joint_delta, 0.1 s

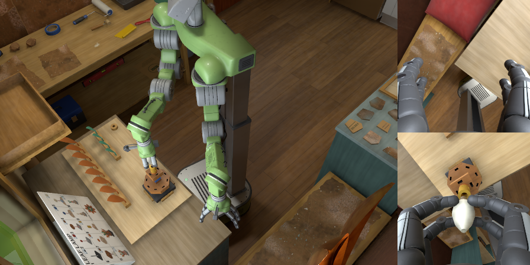R joints -52 9 76 31 69 -158 -134, 383 186 269, 0 0 -100, -28 -96 0, 11, tips 18 -14 129, 18 13 129, -18 13 129, -18 -13 129. L joints 65 -41 84 74 132 131 -153, 236 536 189, 9 18 -98, 77 -64 -5, 126, tips 18 74 147, 18 -74 147, -18 -74 147, -18 74 147. Torso joints 825. Base. Camera 502 1039 1540, -23 -56 -80, -88 46 -6

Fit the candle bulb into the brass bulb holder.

R499499495502495500499489t500502498i500495497m500495497r500505498
